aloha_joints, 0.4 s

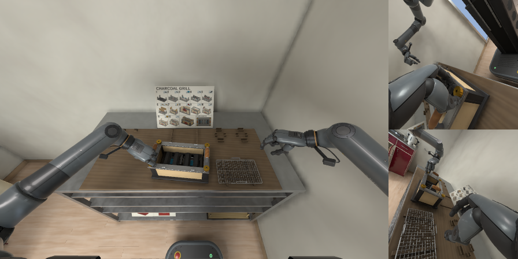R joints -12 68 13 116 111 -60 -51, 474 -327 228, 15 26 -95, 49 82 30, 21, tips 17 21 124, 26 72 125, 6 44 74, -13 40 66. L joints 13 61 -20 116 100 -76 -87, 461 202 149, 23 -17 -96, 44 90 -5, 7, tips 18 -31 123, 25 -64 124, 6 -45 63, -14 -42 56. Torso joints 777. Base. Head 0 45. Camera 133 -1 694, 70 0 -71, 0 -100 0
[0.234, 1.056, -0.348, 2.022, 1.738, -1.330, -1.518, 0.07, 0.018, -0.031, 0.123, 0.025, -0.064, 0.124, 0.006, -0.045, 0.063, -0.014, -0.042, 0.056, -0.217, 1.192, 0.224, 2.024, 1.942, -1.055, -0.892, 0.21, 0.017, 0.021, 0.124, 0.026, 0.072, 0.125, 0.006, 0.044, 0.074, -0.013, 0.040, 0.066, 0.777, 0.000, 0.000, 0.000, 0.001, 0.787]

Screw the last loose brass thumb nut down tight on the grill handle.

[0.298, 1.040, -0.382, 1.967, 1.786, -1.447, -1.632, 0.00, 0.023, -0.063, 0.109, 0.022, -0.033, 0.109, 0.006, -0.045, 0.063, -0.013, -0.043, 0.056, -0.222, 1.192, 0.228, 2.029, 1.942, -1.054, -0.890, 0.21, 0.016, 0.020, 0.124, 0.026, 0.072, 0.125, 0.006, 0.044, 0.075, -0.013, 0.040, 0.066, 0.777, 0.000, 0.000, 0.000, 0.002, 0.789]
